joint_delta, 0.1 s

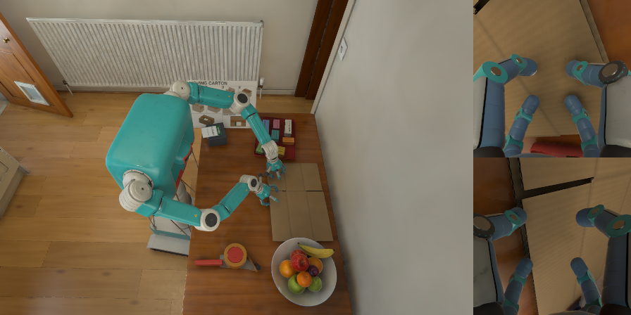R joints 53 8 -64 66 15 -62 109, 571 8 785, 63 11 -77, 66 -60 45, 65, tips 0 -40 123, 39 0 123, 0 39 123, -40 0 123. L joints 65 33 -81 69 -114 52 -99, 583 157 778, 31 -13 -94, -86 -45 -22, 42, tips 0 27 123, 29 0 123, 0 -29 123, -28 0 123. Torso joints 465. Base. Camera 481 -663 2129, -9 55 -83, 98 18 1

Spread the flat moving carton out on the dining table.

R509495504476506521487499t500501500i501500500m500501500r502500500 L492494495492495493501513t500513504i500500500m500500500r492500502 B500500500
